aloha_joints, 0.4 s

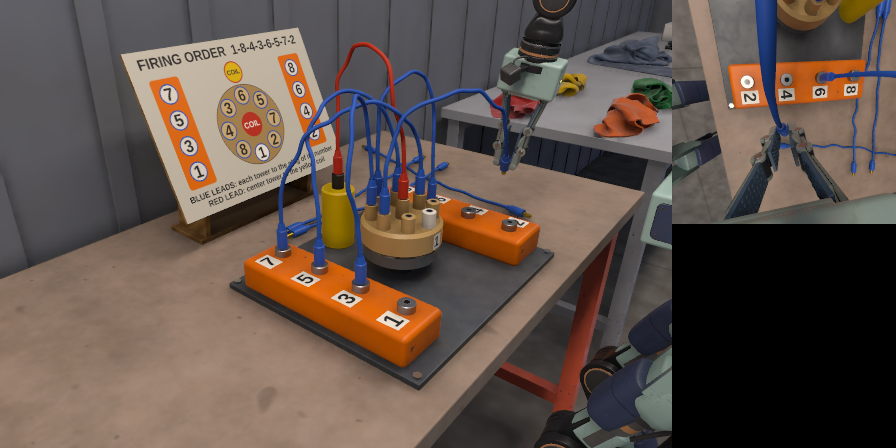R joints 2 4 15 139 -8 29 -82, 360 61 961, 15 -1 -99, 97 20 15, 16. Torso joints 364. Base. Camera -32 1007 1311, 58 -68 -45, -76 -65 0
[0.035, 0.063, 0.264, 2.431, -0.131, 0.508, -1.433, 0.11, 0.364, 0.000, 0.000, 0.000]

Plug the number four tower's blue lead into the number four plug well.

[0.157, 0.068, 0.261, 2.392, 0.383, 0.619, -1.838, 0.00, 0.364, 0.000, 0.000, 0.000]
